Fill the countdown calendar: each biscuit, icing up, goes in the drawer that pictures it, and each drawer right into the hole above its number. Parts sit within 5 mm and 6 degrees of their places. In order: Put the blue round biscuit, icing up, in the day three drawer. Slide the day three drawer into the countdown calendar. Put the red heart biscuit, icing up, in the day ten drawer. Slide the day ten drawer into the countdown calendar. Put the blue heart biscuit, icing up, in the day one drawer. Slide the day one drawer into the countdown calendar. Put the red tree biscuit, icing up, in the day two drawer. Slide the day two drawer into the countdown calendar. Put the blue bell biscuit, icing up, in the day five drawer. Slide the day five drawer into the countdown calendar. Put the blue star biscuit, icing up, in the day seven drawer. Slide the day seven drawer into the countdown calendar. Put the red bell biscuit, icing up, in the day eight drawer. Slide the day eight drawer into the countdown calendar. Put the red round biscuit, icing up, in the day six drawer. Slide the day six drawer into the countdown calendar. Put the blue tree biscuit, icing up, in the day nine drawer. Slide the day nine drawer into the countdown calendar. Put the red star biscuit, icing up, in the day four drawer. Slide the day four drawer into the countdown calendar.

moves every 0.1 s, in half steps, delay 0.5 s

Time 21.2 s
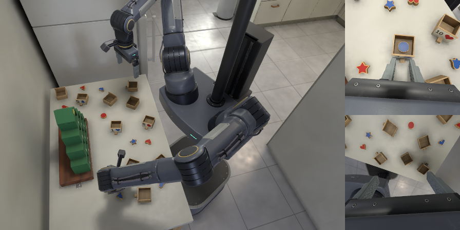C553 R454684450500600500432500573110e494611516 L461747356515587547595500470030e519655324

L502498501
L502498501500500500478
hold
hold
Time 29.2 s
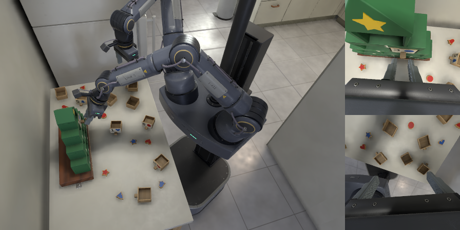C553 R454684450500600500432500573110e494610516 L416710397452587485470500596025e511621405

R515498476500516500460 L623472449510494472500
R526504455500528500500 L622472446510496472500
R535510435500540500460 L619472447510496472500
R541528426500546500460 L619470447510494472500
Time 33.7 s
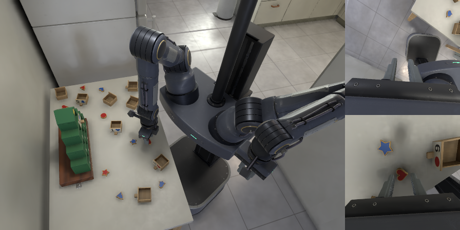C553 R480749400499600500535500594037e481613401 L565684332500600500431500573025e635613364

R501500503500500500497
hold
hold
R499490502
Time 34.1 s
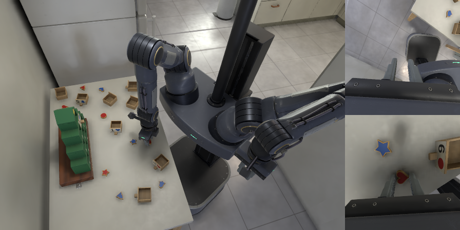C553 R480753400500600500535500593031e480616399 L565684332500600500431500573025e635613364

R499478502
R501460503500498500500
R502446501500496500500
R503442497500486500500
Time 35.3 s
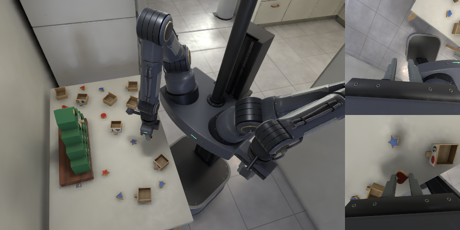C553 R481738398500600500515500599028e486603411 L565684332500600500431500573025e635613364

R515498476498428499500e483508499
R515498476501428498500
R515500476500426500500
R516500479500428500500
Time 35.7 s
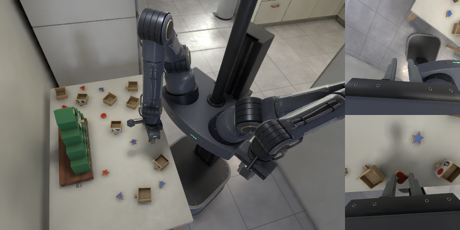C553 R484738392499600500463500593028e486603411 L565684332500600500431500573025e635613364

R517500477500426500500
R515500476498426499500
R515498476498426499500
R517498477500428500500
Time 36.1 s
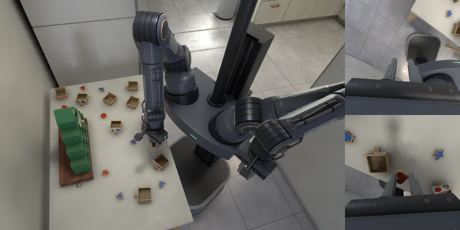C553 R488738386500600500419500558028e482605411 L565684332500600500431500573025e635613365

R515500476500428500500
R514502478500428500500
R514504478500432500500
R512510481500444500500
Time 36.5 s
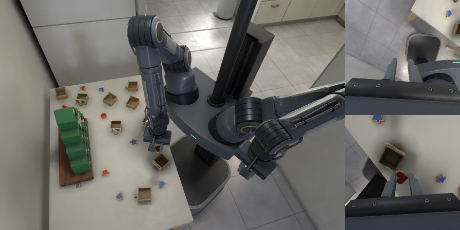C553 R491738381500600500400500506028e478607409 L565684332500600500431500573025e635613364

R509514489500460500500
R506516496498476499500
R503514499498490499500
hold
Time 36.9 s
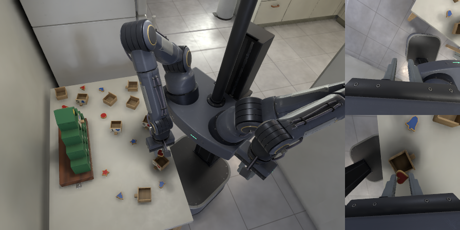C553 R494738375500600500412500453028e473611408 L565684332500600500431500573025e635613364

hold
hold
R500500504
R500504504
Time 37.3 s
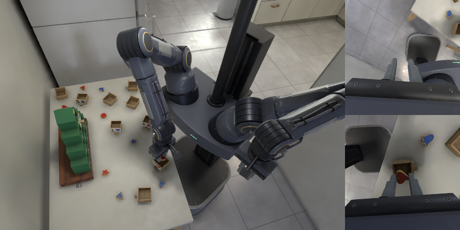C553 R496741372500600500431500428028e471615404 L565684332500600500431500573025e635613364

R501508503
R501508503
R500508504
R500510504
R499510502
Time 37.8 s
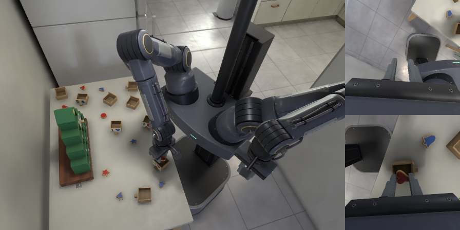C553 R497742372500600500432500427028e471616403 L565684332500600500431500573025e635613364

R498508499
R498508499
R496508498
R497508501
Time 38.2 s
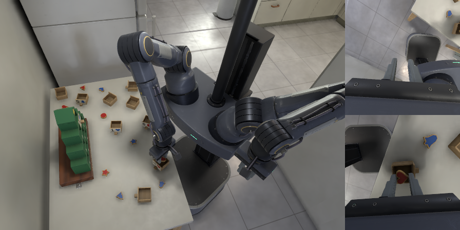C553 R497744372500600500432500427028e472617402 L565684332500600500431500573025e635613364

R499508502
R499508502
R499510502
R499510502
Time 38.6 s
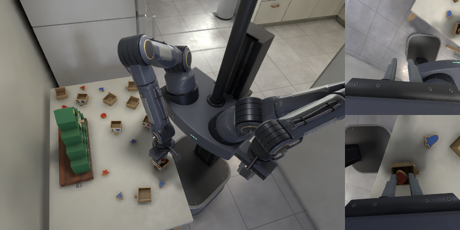C553 R497746371500600500432500427028e472619400 L565684332500600500431500573025e635613364

R501508503
R501504503500500500504
hold
hold
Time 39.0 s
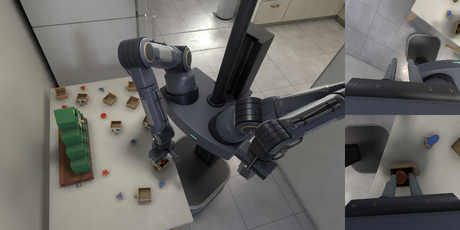C553 R496748371500600500432500427028e472620399 L565684332500600500431500573025e635613364

hold
hold
hold
R501500503500500500497
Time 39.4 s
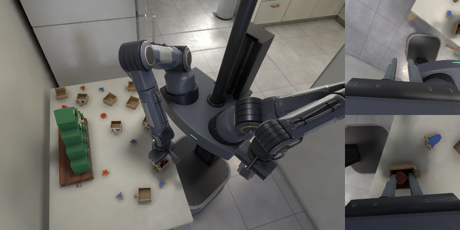C553 R496750371500600500432500427028e473621398 L565684332500600500431500573025e635613364

hold
hold
R498500504500500500496
R498500504500500500508
hold
hold
R501498503
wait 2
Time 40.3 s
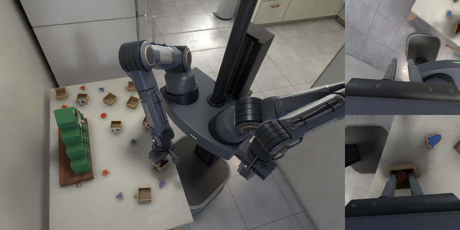C553 R496750371500600500432500427029e473621398 L565684332500600500431500573025e635613364

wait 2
R499498502500500500497
R499498502500500500497
hold
R501500503500500500497
R501496503
R501490503
R499480502
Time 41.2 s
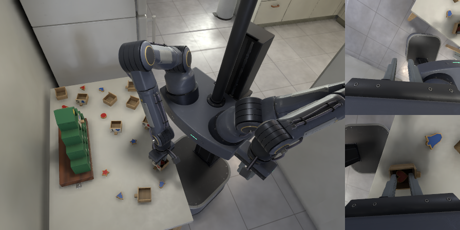C553 R496750371500600500432500427027e473622398 L565684332500600500431500573025e635613364

R498470504
R498460504498498499500
R499454502498494499500
R499458497497486497506
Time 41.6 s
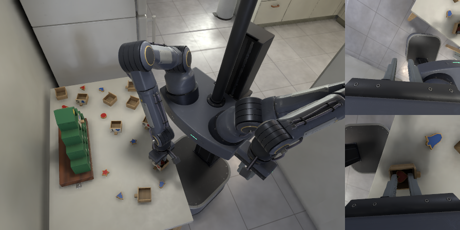C553 R496750371500600500432500427024e473622398 L565684332500600500431500573025e635613364

R497468492494472493500
R491480490492458488500
R490492487492446483500
R489498484492436479500
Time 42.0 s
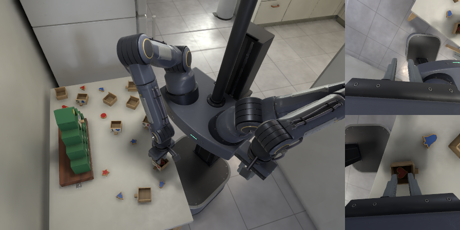C553 R496744371500600500432500426024e471618402 L565684332500600500431500573025e635613364

R489500484492434477500
R489500486496434479500
R490500489499432478500
R490500489501430477500
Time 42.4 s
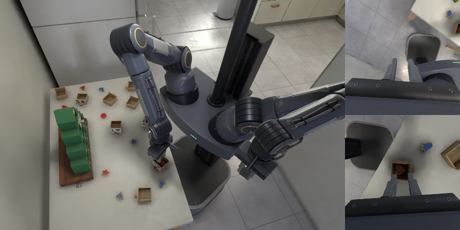C553 R495737369506600497448500415024e464616410 L565684332500600500431500573025e635613364

R489500491503432477500
R488502493507432479500
R487504494508436482500
R489508495509444484500
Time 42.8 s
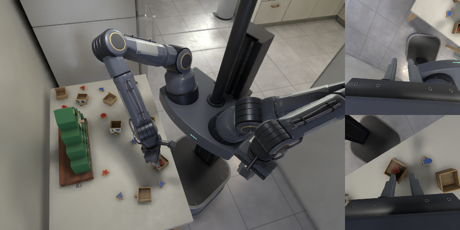C553 R493737366523597499494501400030e447629416 L565684332500600500431500573025e635613365

R490514498510454487500e511552464
R495518502506470492500
R498518504503484497500
R499512502
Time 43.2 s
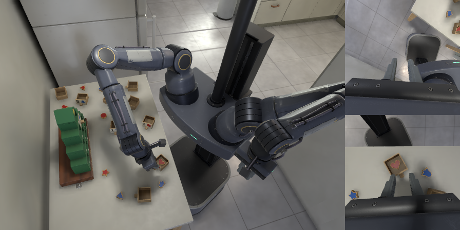C553 R490737363535592518544501410030e440645414 L565684332500600500431500573025e635613365

R499504502499498502500
hold
hold
R501500503
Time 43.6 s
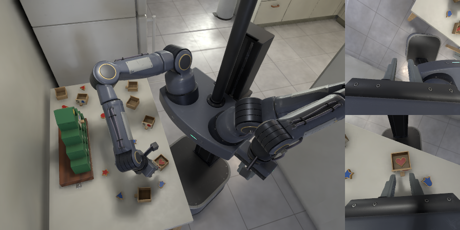C553 R488740362535587535571500430030e441655407 L565684332500600500431500573025e635613365

R501504503
R502510505
R506520507
R509532510501498498500
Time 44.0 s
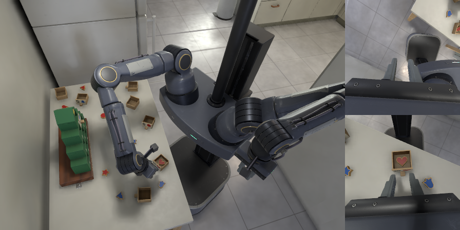C553 R488742362534587537573500432030e442656406 L565684332500600500431500573025e635613365

R507536509
R503534508
R502528505
R501518503497500501500
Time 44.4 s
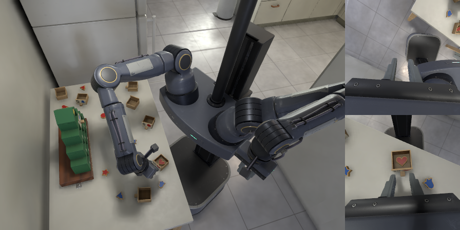C553 R488743363533587537573501432030e442657406 L565684332500600500431500573025e635613365

R501508503
hold
hold
R499500502500500500477
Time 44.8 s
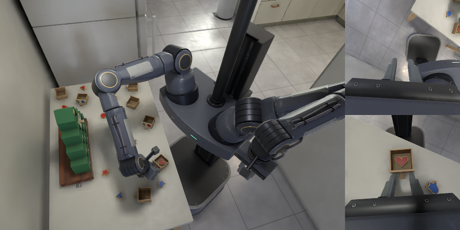C553 R489749364534586538574500433030e442661405 L565684332500600500431500573025e635613365

hold
hold
R501498503
hold
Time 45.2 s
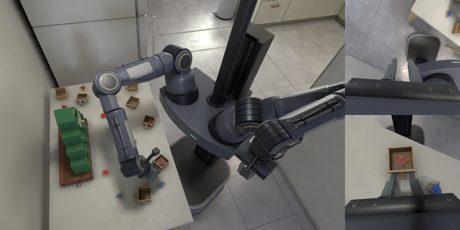C553 R490753364534587537574500433030e442662404 L565684332500600500431500573025e635613365

hold
hold
hold
R499490502
R501480503
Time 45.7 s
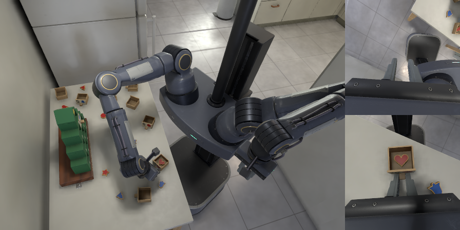C553 R489753364534587537574500433013e442663404 L565684332500600500431500573025e635613365

R501462503
R499448502500502500500
R498442504503510503500
R495448507508520506500
R492460508510532507500
R491472507510542507500e486478527
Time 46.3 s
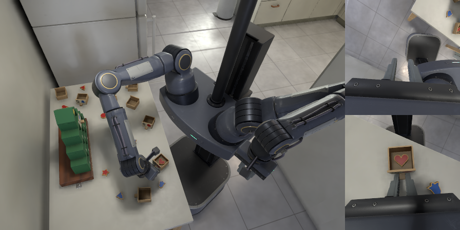C553 R489752364533587537574500433013e442661405 L565684332500600500431500573025e635613365

R490484509508548506500e482484531
R491490507506552502500e480486537
R489492506504556502500e476486546
R487494505502554501500e477484549
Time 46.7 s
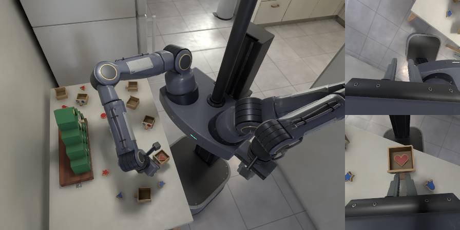C553 R489740365534587536569504427013e442653407 L565684332500600500431500573025e635613365

R488494503500554500500
R488492503500552500500
R488492503498552499500
R488492503498554499500
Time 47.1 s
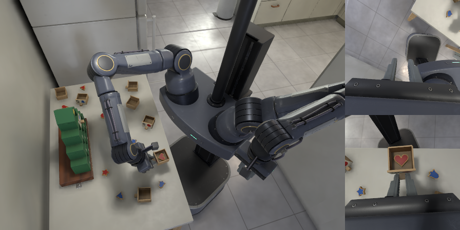C553 R487736366541586530544511411013e438649414 L565684332500600500431500573025e635613365

R485492504500556500500
R483492504500554500500
R483492504500554500500
R483492504499554502500
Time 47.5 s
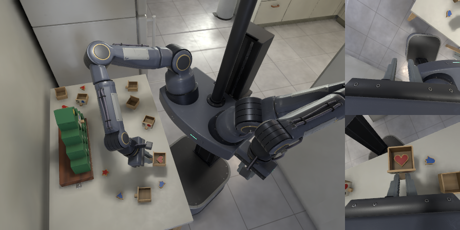C553 R484735366550586510499512401013e434644425 L565684332500600500431500573025e635613365

R483492504499554502500
R483492504497554501500
R483492504497554501500
R481492505499554502500
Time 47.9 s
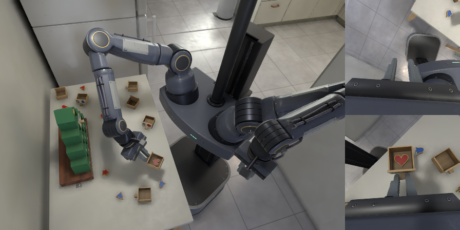C553 R481733367550586489460512409013e433638434 L565684332500600500431500573025e635613365

R481494505499552502500
R482494505499552502500
R482492507499554502500
R479492508500556500500
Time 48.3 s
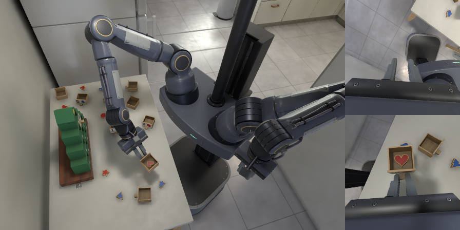C553 R477732367540586469427511433013e436628440 L565684332500600500431500573025e635613365

R479492508500554500500
R478492510500554500500
R475494517500554500500
R468498528499554497500
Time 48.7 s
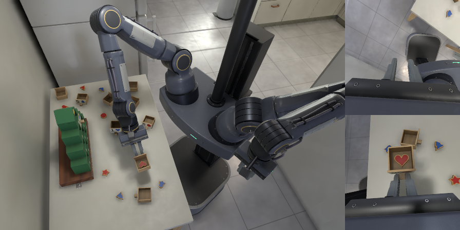C553 R473731368524586456406509467013e445617438 L565684332500600500431500573025e635613364

R459504545499552497500
R448510565501552498500
R438516582501554503500
R433520595504554506500
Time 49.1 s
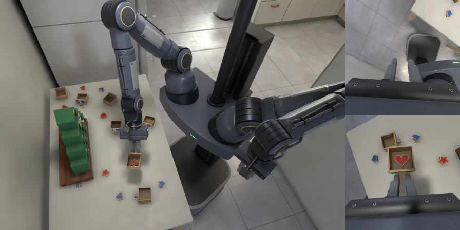C553 R468729369504586450401510509013e458607430 L565684332500600500431500573025e635613364

R430522601506554507500
R427522603508556508500
R428522602510554507500
R433520595510550507500
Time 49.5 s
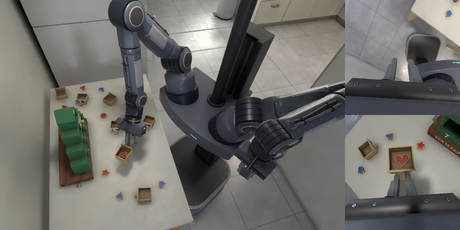C553 R459730378485586451412512547013e463604429 L565684332500600500431500573025e635613364

R434518576507542505500
R439516554504532502500
R447510532502520501500
R458506510500510500500
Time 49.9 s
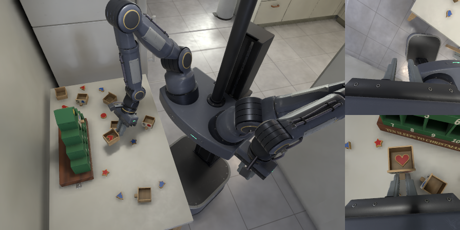C553 R444735399464586465438506579013e460607429 L565684332500600500431500573025e635613364

R471502501
R484500497
hold
hold
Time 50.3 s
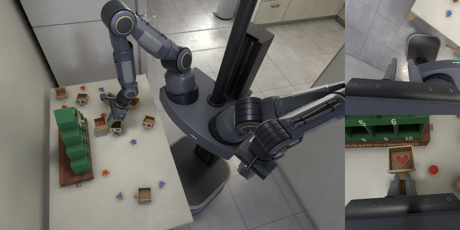C553 R431738415453587482464500593013e455610429 L565684332500600500431500573025e635613364

hold
hold
R496500498
R493500497
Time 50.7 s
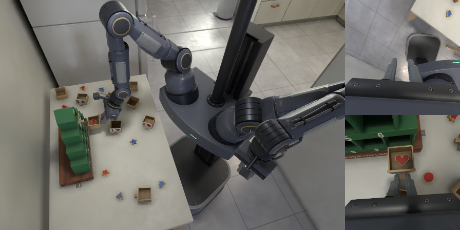C553 R423740417452587485471500596013e454611430 L565684332500600500431500573025e635613364

R483500495
R475498493
R466500492
R459500489
R459500489
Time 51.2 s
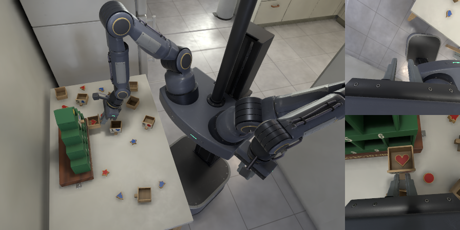C553 R423740417452587485470500596013e454611430 L565684332500600500431500573025e635613364

R463498490
R469498491
R475498493
R485498495
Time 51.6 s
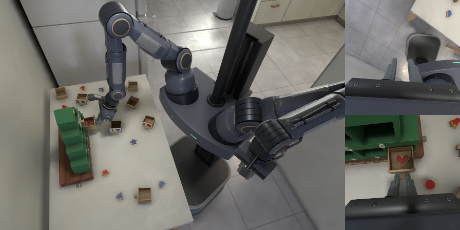C553 R417740415452587485470500596013e453612430 L565684332500600500431500573025e635613364

R492500499500500500512
hold
hold
hold
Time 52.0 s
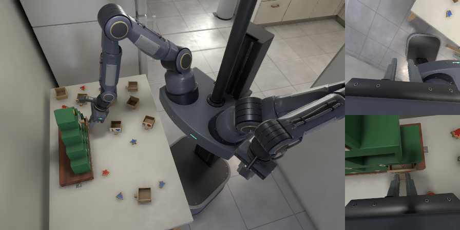C553 R408740412453587485470500596013e452613429 L565684332500600500431500573025e635613364

hold
hold
hold
hold
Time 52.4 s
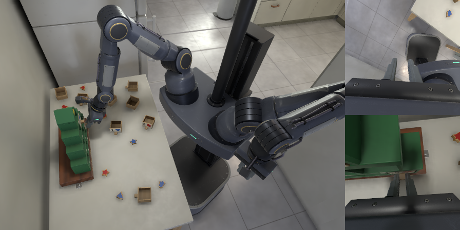C553 R406740411453587486470500596013e452614428 L565684332500600500431500573025e635613364

R507496503
R517494507
R529490515
R537488525501504498516
R537488546501512494500
R524490569503518488500
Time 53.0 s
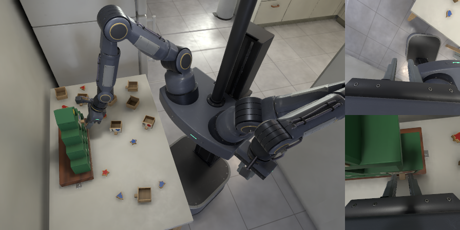C553 R406740411452587486471500596025e452614428 L565684332500600500431500573025e635613364

R508494597503528482500
R496498616504536476500
R489498626501540472500
R488498628499542471500
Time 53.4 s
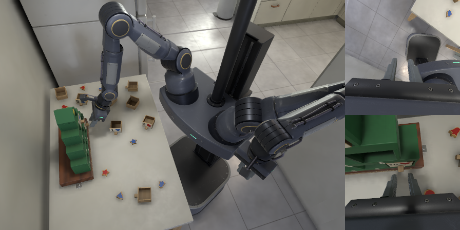C553 R412739414453587486472500596025e454611430 L565684332500600500431500573025e635613365

R487498625499542473500
R486498623497542472500
R486500618494540473500
R488504613492538477500
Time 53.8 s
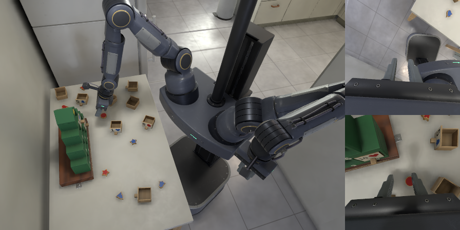C553 R414737433462593497491500600041e455607438 L565684332500600500431500573025e635613364

R491510590493530482500
R493516567496522485500
R497518538497514492500
R500514515499506497500
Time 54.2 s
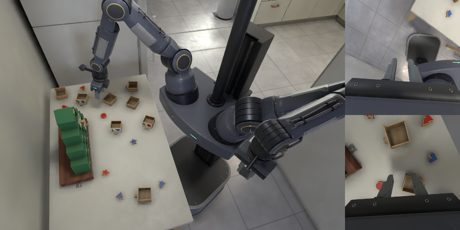C553 R411737460483599503522500597041e451608450 L565684332500600500431500573025e635613364

R500508504
hold
hold
hold
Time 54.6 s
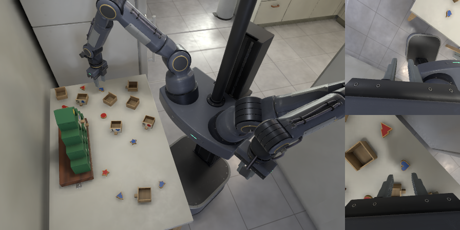C553 R409739481499600500545500589041e444614459 L565684332500600500431500573025e635613365

hold
hold
R503498499
hold
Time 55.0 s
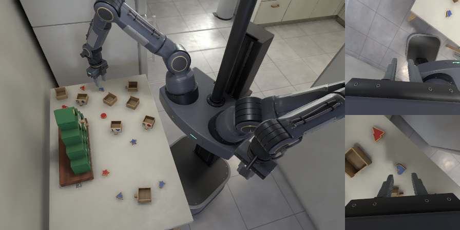C553 R408742483500600500547500588041e443616460 L565684332500600500431500573025e635613364

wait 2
R500506500500500500497
R499516502500500500496
R497530501
R498538499
R500538500
R500532500500500500497
